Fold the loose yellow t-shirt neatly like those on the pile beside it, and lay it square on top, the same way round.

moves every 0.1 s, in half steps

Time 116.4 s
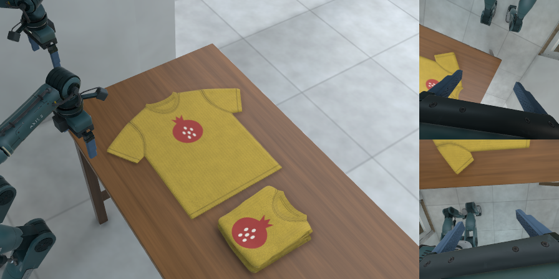C551 R425756452500600500570500428110e378717395 L384759537500600500430500571110e312718550

hold
B501499500
B502497499
B504493498
B506489497
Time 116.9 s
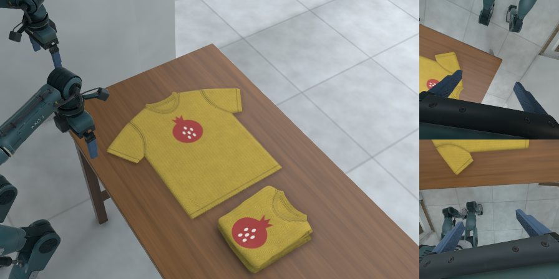C551 R426756452500600500570500428110e380717394 L386759537500600500430500571110e313718549

B508486496
B510483495
B512479495
B514476494
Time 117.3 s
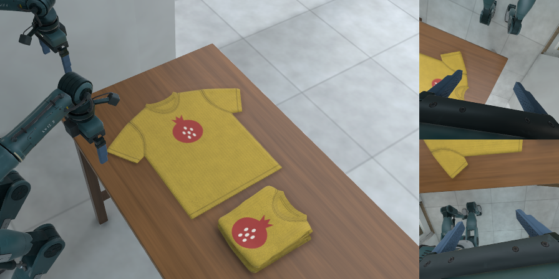C551 R434756448500600500569500427110e387717391 L395759533500600500431500572110e322718547

B516473493
B517471492
B518469492
B519467492
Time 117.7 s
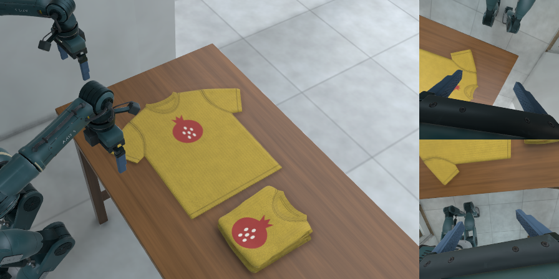C551 R445756442500600500567500426110e398717385 L408759528500600500432500574110e338718542

B521465491
B522463490
B522462490
B522461490
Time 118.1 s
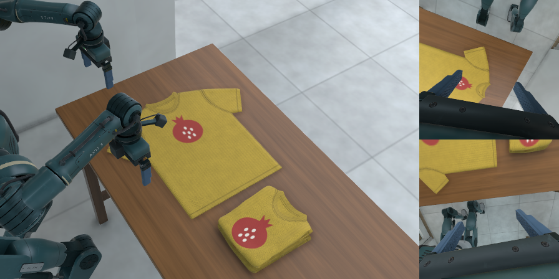C551 R464756431500600500565500424110e414717377 L429759519500600500435500576110e357718536

B523461490
B523460489
B523460489
B522461490
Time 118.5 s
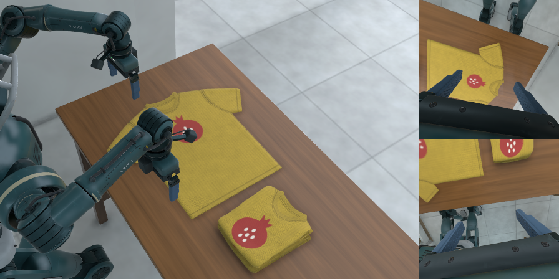C551 R481756421500600500562500422110e430717368 L450759509500600500437500578110e379718528

B522462490
B522463490
B521464491
B520466491
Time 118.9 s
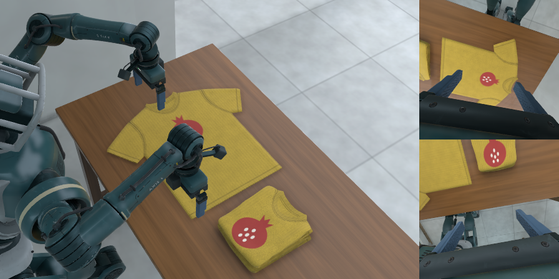C551 R498756410500600500560500420110e444717359 L469759499499600500440500580110e398718521

B519468491
B518470492
B516472493
B514475494
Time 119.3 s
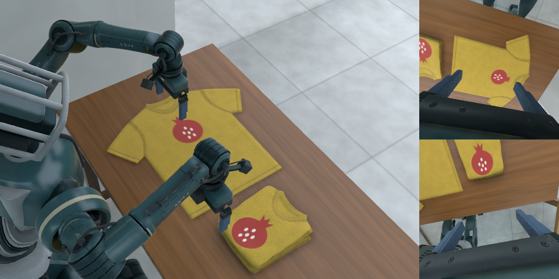C551 R511756401500600500558500419110e456717351 L484759491499600500441500581110e414718514

B513478494
B511481495
B509484496
B507487497
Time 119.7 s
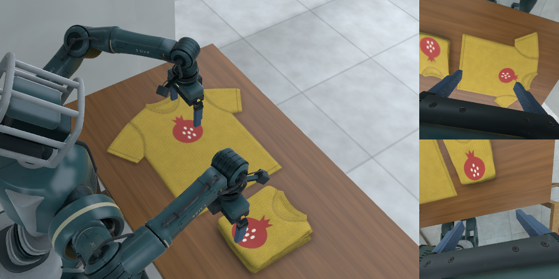C551 R519756395500600500557500418110e464717346 L494759486499600500443500582110e424718510

B506491497
B504495498
hold
hold
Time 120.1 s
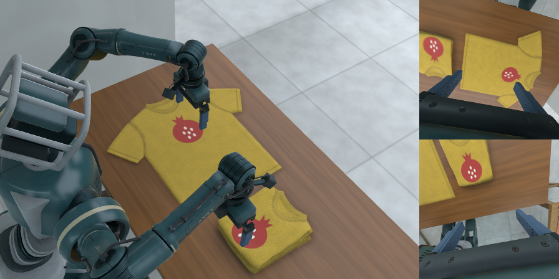C551 R522756393500600500556500417110e466717345 L497759484499600500443500582110e427718508

hold
hold
L496502502500500500493
L468516514500496500500
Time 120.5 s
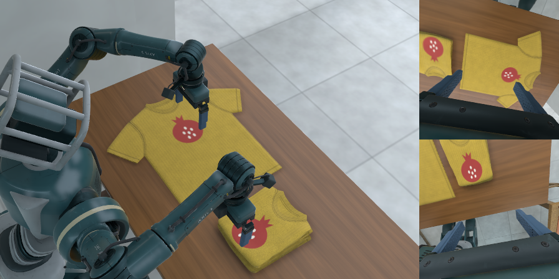C551 R522756393500600500556500417110e466717345 L496760484499600500443500582106e427718509

L439530525500490500490
L425538531500488500500
L426538529500488500493e432482555
L429538526500488500500
